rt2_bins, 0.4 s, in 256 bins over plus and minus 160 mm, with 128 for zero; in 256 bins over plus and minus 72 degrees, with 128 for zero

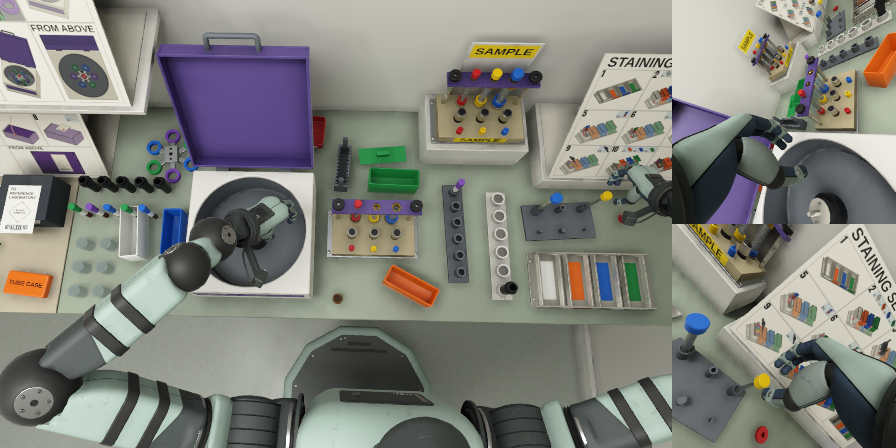R 548 -508 151, 0 1 -100, 100 2 0, 29, tips 13 18 105, 20 60 106, 6 60 105, -8 34 55. L 427 200 214, 0 -1 -100, -78 63 -1, 34, tips 13 -16 104, 20 -63 105, 5 -63 106, -8 -34 55. Base. Camera 228 81 1036, 25 1 -97, 4 -100 0

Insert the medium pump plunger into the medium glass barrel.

0 128 127 126 128 129 128 162 128 128 128 128 128 128 128 128 128 128 128 128 128 128 128 128 128 128 146 128 128 128 128 128 128 128 128 128 128 128 128 128 128 128
